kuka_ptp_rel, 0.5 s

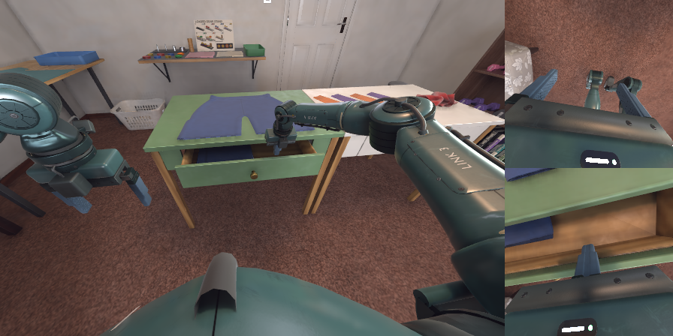R joints 92 20 -115 52 -81 60 -149, 663 -200 114, 26 0 -97, 1 -100 1, 0. L joints 88 62 -73 125 98 -103 64, 359 240 262, 1 0 -100, 0 -100 0, 110. Torso joints 204. Base. Head -9 43. Camera 111 -12 555, 72 -11 -68, -15 -99 0

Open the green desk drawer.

R: PTP_REL {A1 -3.31, A2 -1.62, A3 0.20, A4 -3.61, A5 -0.12, A6 -1.76, A7 -1.42}
